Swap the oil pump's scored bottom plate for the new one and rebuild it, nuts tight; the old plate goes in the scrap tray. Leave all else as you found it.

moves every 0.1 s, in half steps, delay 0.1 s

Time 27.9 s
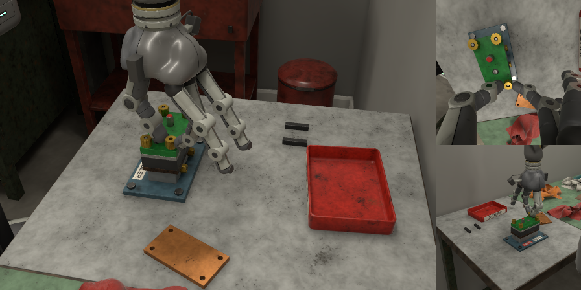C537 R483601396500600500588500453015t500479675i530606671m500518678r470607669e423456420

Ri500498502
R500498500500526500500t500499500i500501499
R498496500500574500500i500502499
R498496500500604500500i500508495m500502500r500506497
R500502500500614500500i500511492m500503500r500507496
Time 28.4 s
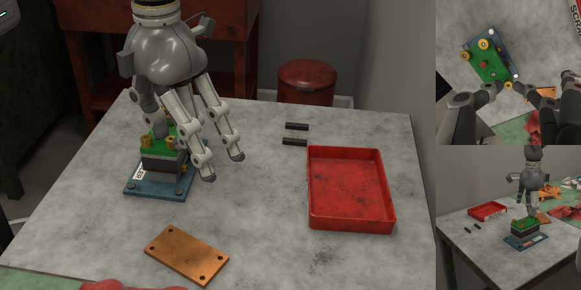C537 R483600396500600500564500424017t500478675i530607671m500519677r470608668e424456422

R500506500500614500500m500502500r500507496
R500504500500614500500t500499501r500507495
R498502500500614500500t500503501i500513489m500496501r500510492
R500500500500612500500t500503501r500508494
R500500500500586500500t500504500m500496500
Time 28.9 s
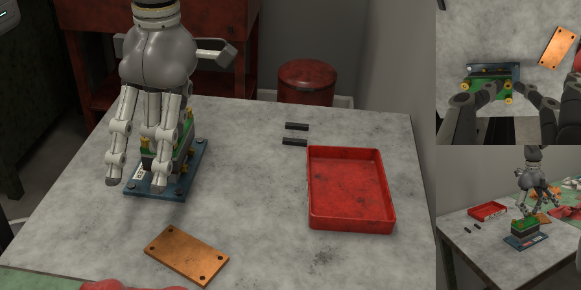C537 R483601396500600500460500408018t500478676i530616664m500519678r470622659e428458431

R500500500500540500500t500501499i500506495m500497498r500501500
Rt500505498i500501499m500492496r500496504
Rt500509496i500496503m500486493r500492507
Ri500492507m500486494r500490508
Rt500510496i500492506m500485494r500491507
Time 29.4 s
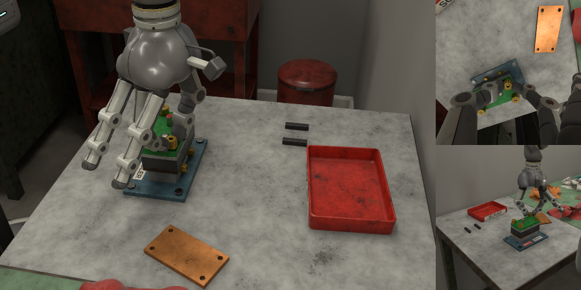C537 R483601396500600500436500423012t500481675i530619662m500516677r470620661e429458435

R500498500i500492506m500486495r500492506
Ri500492505r500492505
Ri500492505r500493505
R500496500i500493504r500494504
Ri500493504r500495503
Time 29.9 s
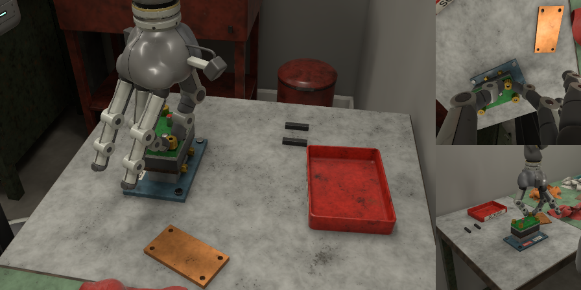C537 R483601396500600500436500423012t500481675i530606671m500516677r470608670e429458435

Ri500494503r500499500
Rt500510496i500495503r500499500
Ri500496502r500498501
Ri500496501r500495502
R500496500
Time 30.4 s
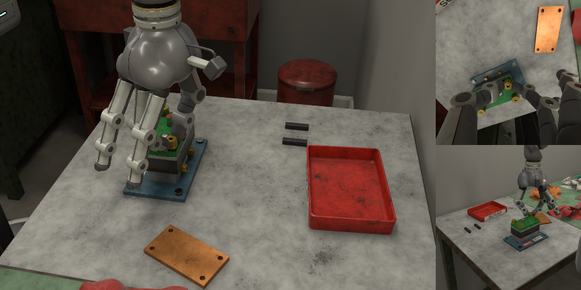C537 R483601396500600500436500423012t500481675i530598675m500516677r470603673e429458435

R500494500500498500500i500497501m500485494r500496502
R500494500500484500500r500495502
R500494500500466498500
R500494500500456498500
R500494500500448500500
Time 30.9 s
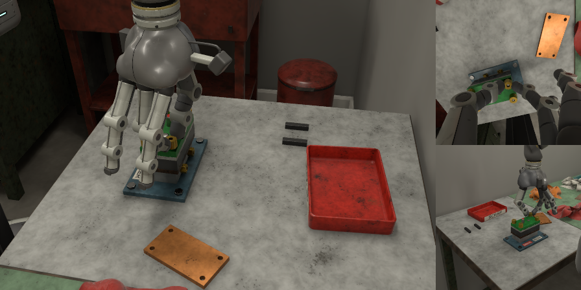C537 R483600396500600500455500411011t500481675i530594676m500516677r470595676e428457433

R500498500500426500500
R500500498500404500500
R500500498500396502500
R500498500500394500500
R500500502500392500500
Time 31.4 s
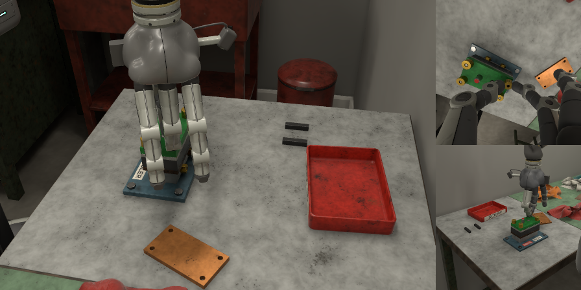C537 R483600396500600500541500409011t500481675i530594676m500516677r470595676e425456425

R500498500500400500500
R500488500500440500500
R500476500500480500500
R498460500
R497450497500506500500
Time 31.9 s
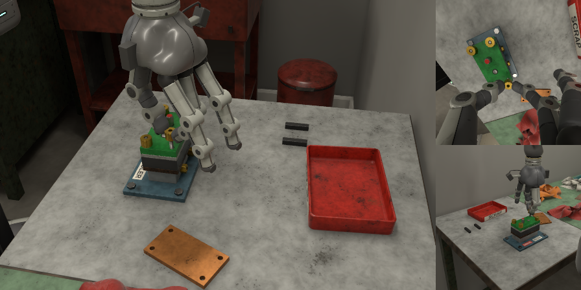C537 R483596397500600500580500439011t500481675i530594676m500516677r470595676e422455422

R485460487500530500500
R470480476500556502500
R460506466502578502500
R450528458502594500500
R447544455500600500500
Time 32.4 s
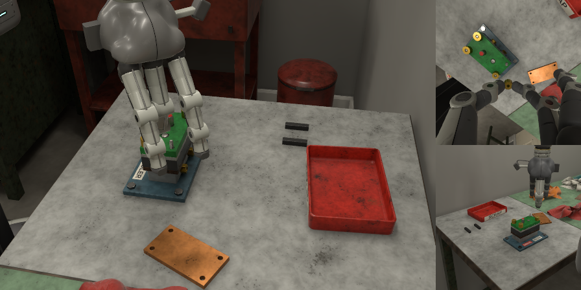C537 R476591390500600500541500409011t500481675i530594676m500516677r470595676e415451424

R447552457500598500500
R450562458500596500500
R450568458498594500500
R457568465498578500500
R467564473500558500500
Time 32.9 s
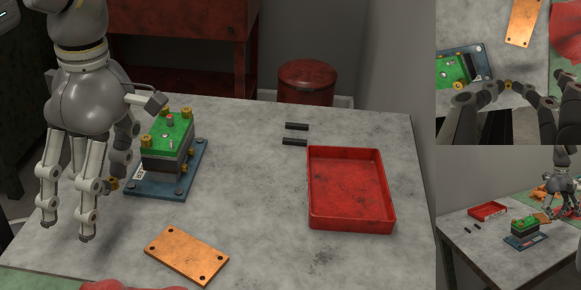C537 R462608378500600500452500412011t500481675i530594676m500516677r470595676e423456421

R480556482500536500500
R490546492498520500500
R496532499
R498520500t500507498m500488496
R500508500t500502499m500496498
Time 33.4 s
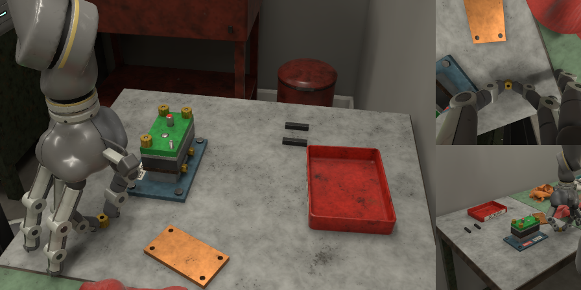C537 R458621375500600500431500427011t500481675i530594676m500516677r470595676e432464414

Rt500499500m500501500
Rt500498500m500502500
Rt500497500m500503500
Rt500497500
Rt500498500i500502499m500503500r500502499
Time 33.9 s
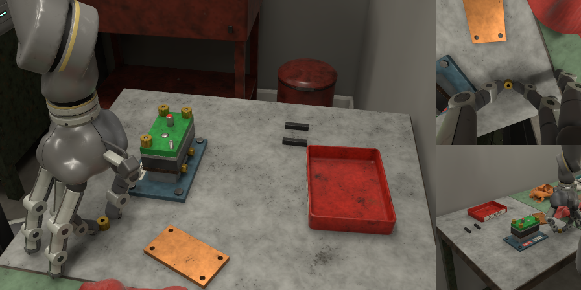C537 R458621375500600500431500427018t500478675i530594676m500519678r470595676e433465414

Rt500498500i500515492m500503500r500515492
Ri500517491r500517491
Rt500498500i500516490r500516490
Rt500498501i500515489r500515489
Ri500513491r500513491
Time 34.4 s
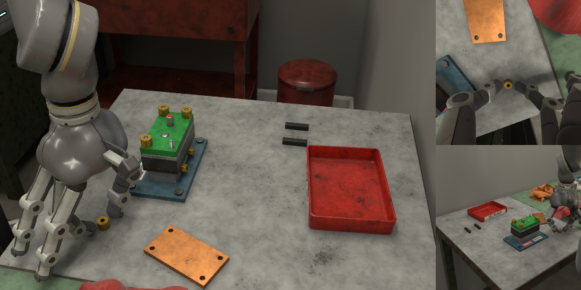C537 R458621375500600500431500427023t500476675i530612667m500522678r470612666e433465414

Rm500501500
Ri500505496r500505496
hold
hold
R500502500i500501499
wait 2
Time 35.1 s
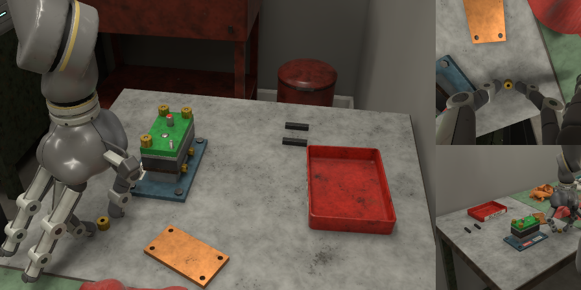C537 R458621375500600500431500427025t500474676i530624657m500523678r470624657e433465414

hold
R500478500t500502499m500498499
R500456500500502500500t500506498i500496504m500492498r500496503
R501446504500508500500t500503499i500499500m500497499r500500501
R504442509500516500500t500506499i500496504m500493498r500496503e466468532
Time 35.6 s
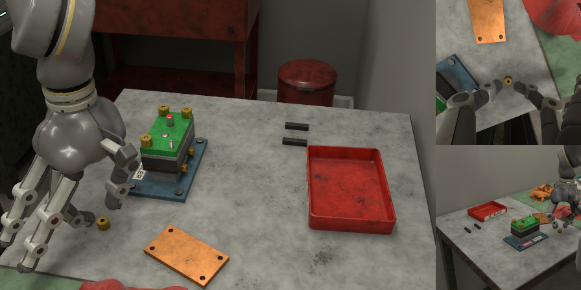C537 R458615375500600500430500428018t500477675i530624658m500519677r470622659e430462416

R515434519500538500500t500498501i500502498m500504502r500503498
R521428530500562500500
R525438539500578500500
R528452543502586502500i500501499
R530462542502588502500
